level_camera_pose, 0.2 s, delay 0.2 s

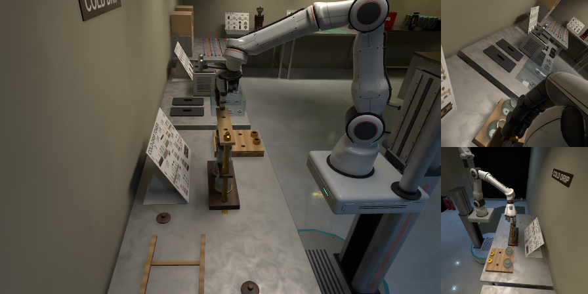R 18 482 1148, -2 100 1, -15 -2 99, 6, tips 20 53 175, 33 75 175, 10 86 178, -14 61 80, -31 59 72. Base. Camera 840, 2 53 85, 100 -3 0
R504621537498600501485498599006t500500500i500500500m500500500r500500500l500500500 B500500500

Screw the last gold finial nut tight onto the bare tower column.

R505622537500600500504500600001t505530488i498492496m498481492l501500500
